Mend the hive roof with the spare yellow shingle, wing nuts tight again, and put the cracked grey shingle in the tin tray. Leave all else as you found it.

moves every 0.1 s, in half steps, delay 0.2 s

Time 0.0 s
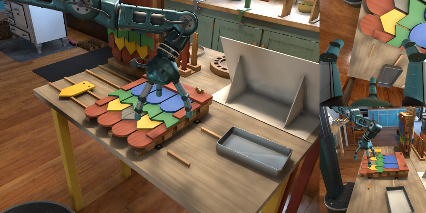C532 R499611430500600500581500559148t500416653i573542653m427542653e448539443

hold
R505504489501490498500e495518496
R513510471502476495500e492540488
R512514459504468495500
R502512457505464498500
R491508458504462500500
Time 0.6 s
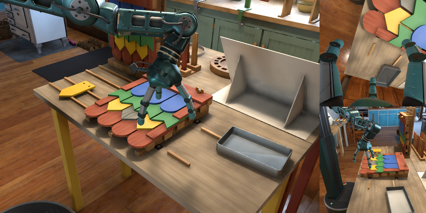C532 R500613425502600502571497570148t500416653i573542653m427542653e447545441

R480506462504462502500
R473504468502464501500
R467502472503464499500
R460502477503462499500
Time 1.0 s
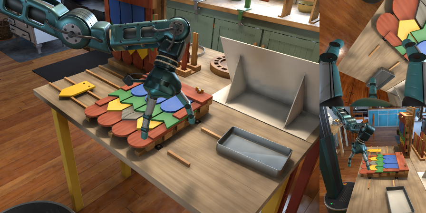C532 R497614417501600506549495587148t500416653i573542653m427542653e440560437

R452500480503462499500
R445498486503464499500
R439496490503464499500
R435498492503462499500
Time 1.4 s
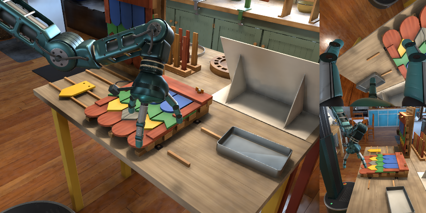C532 R487614412500600508524492597148t500416653i573542653m427542653e429575436

R432498495505462498500
R429500496505464498500
R427500497505464498500
R422502497504462500500
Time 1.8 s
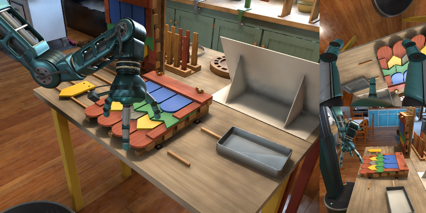C532 R473614411499599510497489599148t500416653i573542653m427542653e417587435

R419502498504462500500
R419502498504464500500
R417504495504464500500
R438504496504472502500
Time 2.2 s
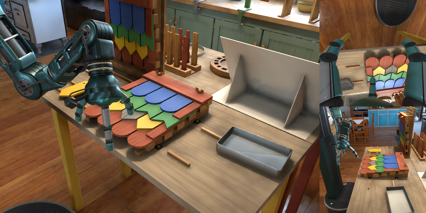C532 R456614411497599513470487594148t500416653i573542653m427542653e403596435

R472502498
hold
hold
R502500501500500500500
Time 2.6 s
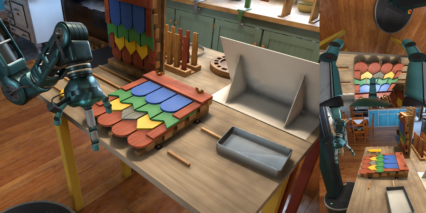C532 R447615410495599514458485590148t500416653i573542653m427542653e397599435

hold
B504500500
B515500500
B530500500
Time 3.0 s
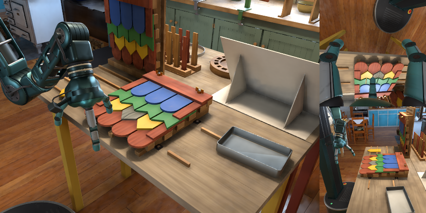C532 R448615411495599514458485590148t500416653i573542653m427542653e397599436

B543500500
B553500500
B559500499
B562500499
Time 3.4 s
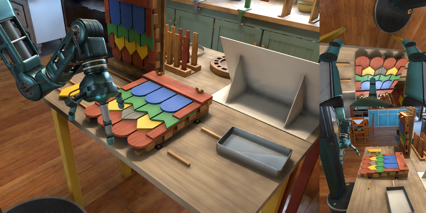C532 R461615420495599514458485590148t500416653i573542653m427542653e410599445

B559500499
B553500500
B543500500
B530500500
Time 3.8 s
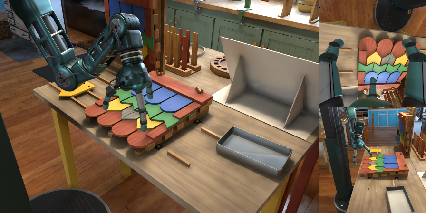C532 R481615435495599514459485590148t500416653i573542653m427542653e430599460

B515500500
B504500502
B499500507
B499500514
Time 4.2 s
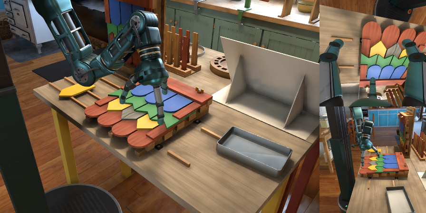C532 R489615440495599514458485590148t500416653i573542653m427542653e437599465

B500500522
B500500529
B500500535
R499500502 B500500541
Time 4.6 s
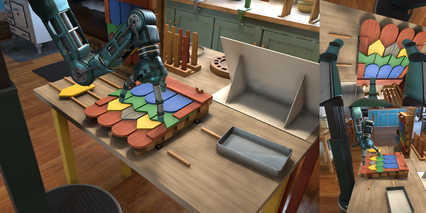C532 R489615446494599514453485587148t500416653i573542653m427542653e437599468

B500500547
B500500553
B500500558
B500500562
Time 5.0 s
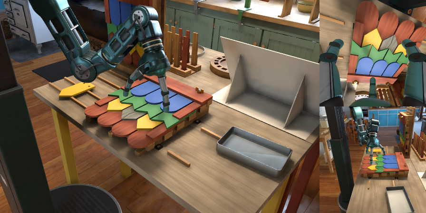C532 R490615459493599513442485580148t500416653i573542653m427542653e436599474

B500500567
B500500572
B500500575
B500500578
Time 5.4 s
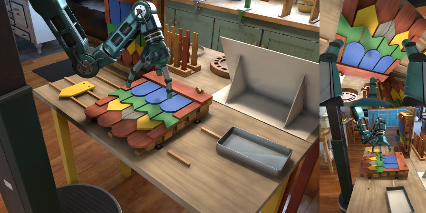C532 R490615480490599511427485567148t500416653i573542653m427542653e433599483

R499500502 B500500581
B500500584
B500500586
B500500586
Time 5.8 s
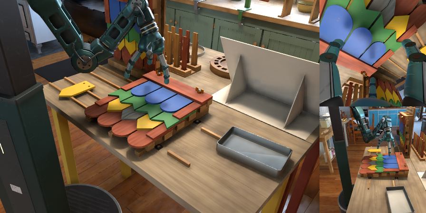C532 R483615503488599508414485548148t500416653i573542653m427542653e427599493

B500500587
B500500588
B500500587
B500500585
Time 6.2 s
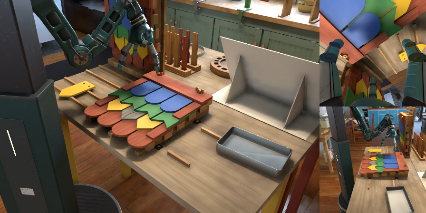C532 R470615526486599505404485525148t500416653i573542653m427542653e419599502

B500500583
B500500582
B500500579
B500500576
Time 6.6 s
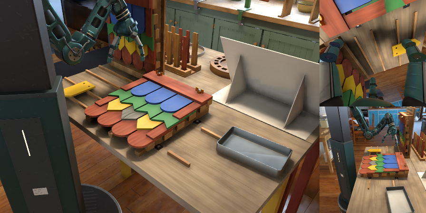C532 R453615544485599501401485500148t500416653i573542653m427542653e409599508

B500500572
B500500568
B500500563
B500500558
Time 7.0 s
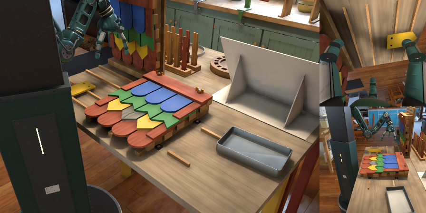C532 R434615556485599498403485479148t500416653i573542653m427542653e399599512

B500500552
B500500547
R503500499 B500500541
B500500535
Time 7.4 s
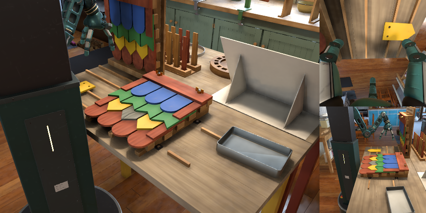C532 R419615562486599496408485464148t500416653i573542653m427542653e391599513

B500500528
B500500522
B500500515
B500500508
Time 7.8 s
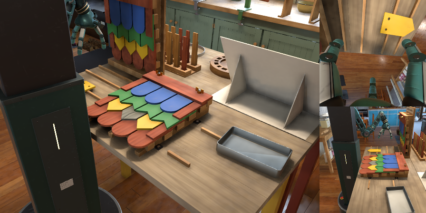C532 R411615564486599495411485456148t500416653i573542653m427542653e387599513

B496500502
B485500500
B469500500
B456500500
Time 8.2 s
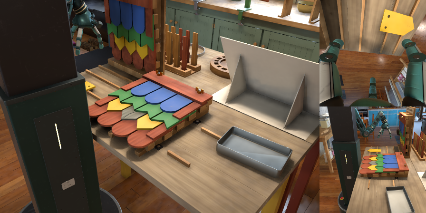C532 R410615563487599494412485455148t500416653i573542653m427542653e388599511

R509496491 B447500501
B444500501
B447500501
B456500501
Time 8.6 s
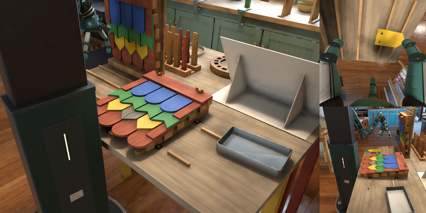C532 R424615546486599495412485454148t500416653i573542653m427542653e401599494

B470500501
B486500500
hold
hold
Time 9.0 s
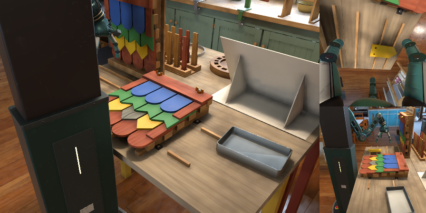C532 R433615535486599495412485454148t500416653i573542653m427542653e410599484

hold
hold
hold
hold
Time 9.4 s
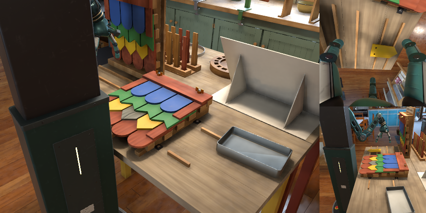C532 R432615536487599494412485454148t500416653i573542653m427542653e410599484

hold
hold
R537506501500510500500
R577512500499518502500
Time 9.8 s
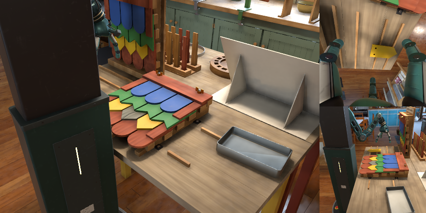C532 R432615536486599494412485454148t500416653i573542653m427542653e410599484

R597514500499522502500
R598514501499522502500
R594514501498522499500
R591514502498522499500
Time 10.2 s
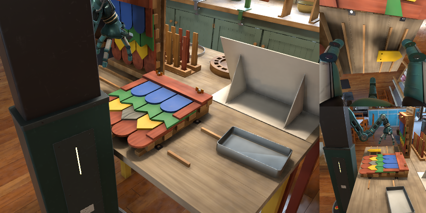C532 R450618536484599496407483468148t500416653i573542653m427542653e418597486

R592514500498522499500
R592514500500522500500
R577512500500518500500
R556508502501512498500
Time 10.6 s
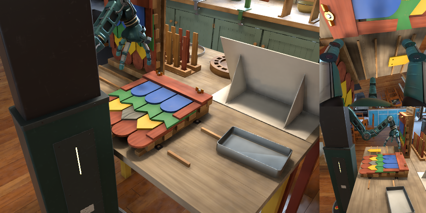C532 R470621537482598497403482483148t500416653i573542653m427542653e428592489

R530502503501508498500
R509500500
hold
hold
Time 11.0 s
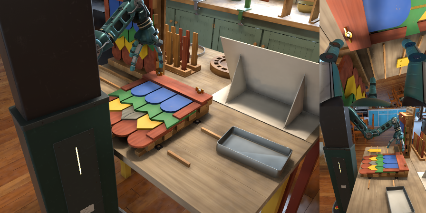C532 R478622537482598498402482490148t500416653i573542653m427542653e432589490

hold
hold
hold
R499512502
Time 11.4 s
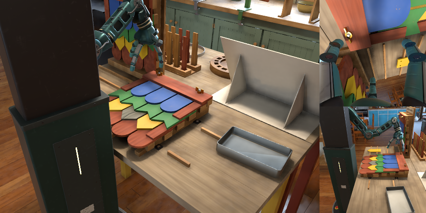C532 R478622537482598498402482490148t500416653i573542653m427542653e432590490

R500526500500498500500
R500532500
R498530499
R483518499
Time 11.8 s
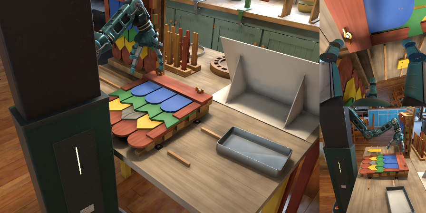C532 R478626537482598498402482489148t500416653i573542653m427542653e431591489

R469506497
R465500480
R474500460
R501500450t500503501
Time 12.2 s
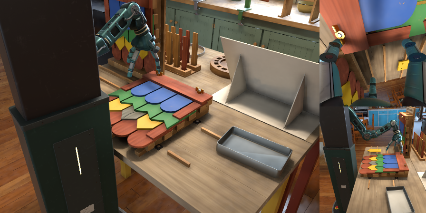C532 R473629535483598498402483489148t500413652i573542653m427542653e427593486

R530500450t500503501
R549500479498504499500
R553498513
R534500542t500495499
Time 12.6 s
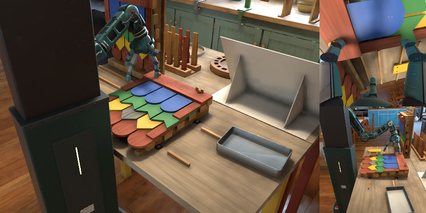C532 R476629528483598498402483488148t500420654i573542653m427542653e428595483

R505500555t500494498
R470498546t500495498
R449498521t500498499
R450498484
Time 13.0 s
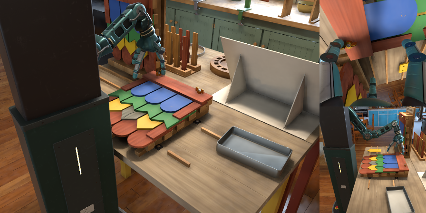C532 R478629536483599498402483490148t500413652i573542653m427542653e430591488

R466498458t500503501
R500500447t500505502
R532502449t500505502
R552500478
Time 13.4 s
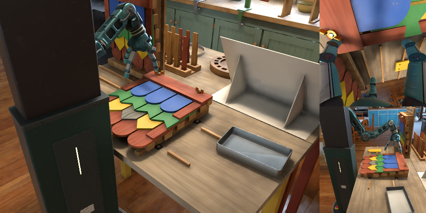C532 R472628531484599498402484487148t500415652i573542653m427542653e425595483

R556500512
R534500540
R505500555t500495498
R472498547t500495498
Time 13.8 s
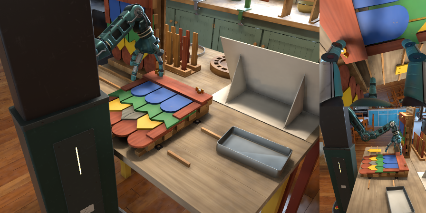C532 R480629531483598498402482489148t500419654i573542653m427542653e431592486

R451498521
R449498486
R466498458t500503501
R500500447t500505502
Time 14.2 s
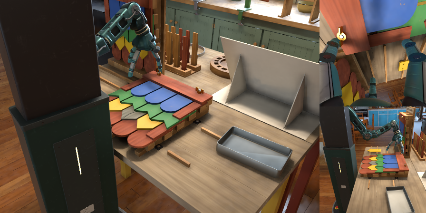C532 R473629536484599498402483489148t500411650i573542653m427542653e427593487

R532502449t500505502
R552500478t500502501
R556498512
R536500541t500496499
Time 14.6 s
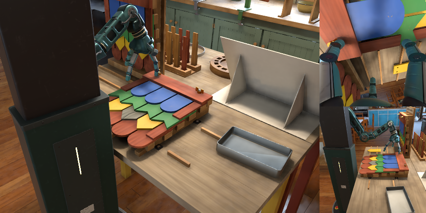C532 R476629528483599498402483488148t500420654i573542653m427542653e428595483

R507500556t500494498
R472500547t500495498
R451498521
R452498485
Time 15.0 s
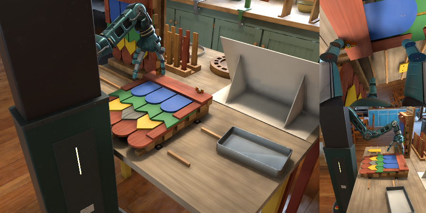C532 R478629536483599498402483490148t500414652i573542653m427542653e430591488

R468498459t500503501
R500500447t500505502
R530502448t500505502
R550500477
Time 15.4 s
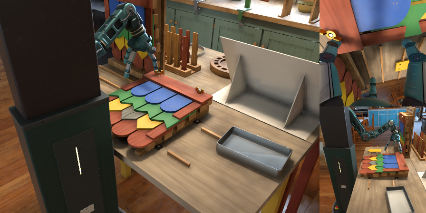C532 R472628531484599498402484487148t500415652i573542653m427542653e425595483

R556498512
R536500541t500496499
R507500556
R475498546t500495499
